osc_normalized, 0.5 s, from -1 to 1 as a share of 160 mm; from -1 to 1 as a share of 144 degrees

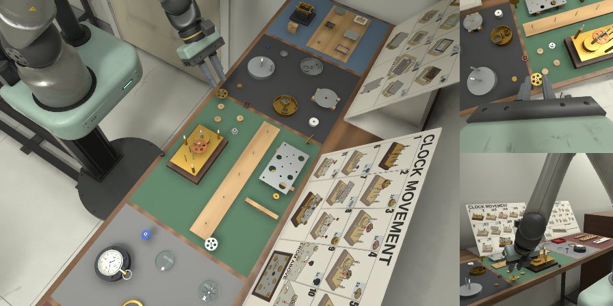R 374 230 915, 59 -13 -80, -21 -98 0, 22. Base. Camera 693 -234 1586, -23 39 -89, 85 53 1

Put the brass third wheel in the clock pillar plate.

[-0.001, 0.008, -0.030, -0.001, -0.001, 0.001, 0.61, 0.000, 0.000, 0.000]
